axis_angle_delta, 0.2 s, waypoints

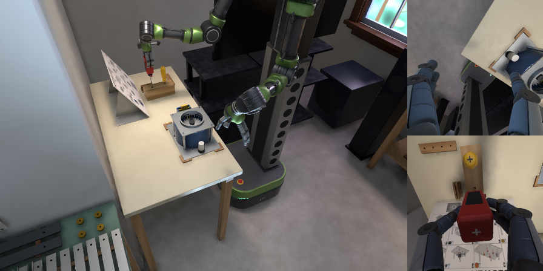R 574 -378 1044, 0 0 -100, -3 100 0, 35, tips 0 -26 144, 12 26 147, -12 26 147. L 402 341 1040, 0 0 -100, 50 -86 1, 126, tips 0 75 146, 12 -74 146, -12 -74 147. Base. Camera 857 1047 1867, -29 -64 -71, -91 41 1

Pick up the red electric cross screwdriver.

right position: -0.1 1.5 3.3; rotation: -0.78 0.62 0.06 0.1; gripper: 2.1; thumb: 0.0 3.3 -1.5; index: 0.0 -2.8 -1.1; middle: 0.0 -2.7 -1.0
left rotation: -0.02 0.09 -1.00 0.9; gripper: 12.6; thumb: 0.0 0.0 0.0; index: 0.0 0.0 0.0; middle: 0.0 0.0 0.0
base: 0.0 0.0 0.0
